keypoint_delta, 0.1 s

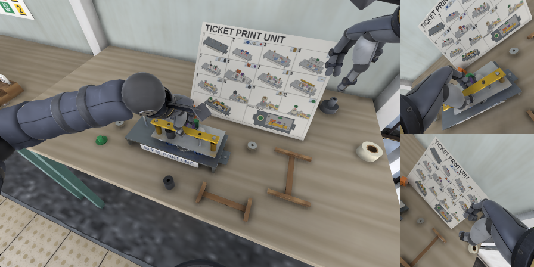R 285 239 347, 0 100 0, 9 0 100, 36, tips 15 21 125, 23 72 125, 6 73 125, -10 40 66, -21 39 59. L -48 411 357, 0 100 0, -35 0 -93, 17, tips 15 -30 124, 24 -62 126, 6 -62 126, -10 -41 59, -21 -40 54. Base. Head 0 50. Camera 1374, -1 77 64, 100 1 0

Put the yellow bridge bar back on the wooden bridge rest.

R500500500500500495500500504t500499500m500500500r500500500l500500500 L500488499505500514494500487t502484495i499509497m499509496r500499499l500499499 B500500500
